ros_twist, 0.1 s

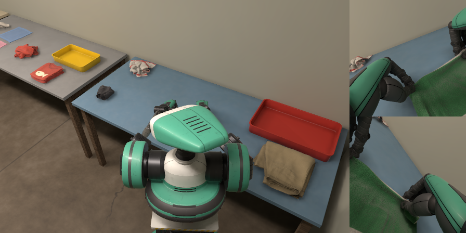R 763 -78 30, 35 -6 -94, 93 14 34, 0, tips 18 40 125, 22 55 127, 3 50 127, -12 47 122, -28 49 109. L 764 83 31, 30 -30 -91, -93 13 -35, 0, tips 18 -39 124, 21 -51 126, 9 -53 126, -12 -47 122, -28 -49 109. Base. Camera -639 -22 1296, 73 6 -68, 6 -100 -3

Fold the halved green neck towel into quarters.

right_twist: {linear: {x: 0.005, y: -0.005, z: -0.003}, angular: {x: 0.04, y: -0.01, z: 0.00}}
right_gripper: {position: 0.000}
right_thumb: {thumb_x: -0.019, thumb_y: -0.132, thumb_z: 0.091}
right_index: {index_x: 0.012, index_y: 0.099, index_z: 0.048}
right_middle: {middle_x: -0.005, middle_y: 0.083, middle_z: 0.030}
right_ring: {ring_x: -0.005, ring_y: 0.056, ring_z: 0.005}
right_little: {little_x: -0.019, little_y: 0.052, little_z: 0.006}
left_twist: {linear: {x: 0.006, y: -0.001, z: -0.002}, angular: {x: 0.00, y: 0.00, z: 0.00}}
left_gripper: {position: 0.000}
left_thumb: {thumb_x: -0.022, thumb_y: 0.122, thumb_z: 0.085}
left_index: {index_x: 0.007, index_y: -0.099, index_z: 0.054}
left_middle: {middle_x: 0.001, middle_y: -0.065, middle_z: 0.024}
left_ring: {ring_x: -0.010, ring_y: -0.063, ring_z: 0.005}
left_little: {little_x: -0.011, little_y: -0.046, little_z: 0.010}
cmd_vel: {linear: {x: 0.000, y: 0.000}, angular: {z: 0.00}}
